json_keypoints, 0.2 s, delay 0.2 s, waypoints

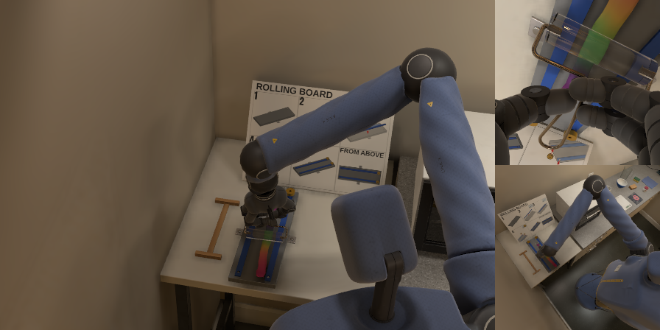R 761 88 64, 41 -14 -90, -3 99 -16, 0, tips 0 -13 160, 15 2 154, -15 10 162. Base. Camera -790 327 1527, 77 -9 -63, -12 -99 0
{"arm": {"points": [711.8, 104.6, 172.1, 760.9, 78.5, 65.3, 760.3, 98.2, 62.1], "thumb": [0.0, -12.5, 159.7], "index": [15.2, 1.9, 154.3], "middle": [-15.2, 10.1, 161.6]}, "base": [0.0, 0.0, 0.000]}

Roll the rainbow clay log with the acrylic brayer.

{"arm": {"points": [760.2, 89.2, 179.5, 802.4, 65.3, 69.2, 801.6, 86.3, 66.4], "thumb": [0.0, -7.1, 155.8], "index": [15.2, 7.8, 160.2], "middle": [-15.2, 3.8, 156.8]}, "base": [-0.1, 0.1, 0.000]}
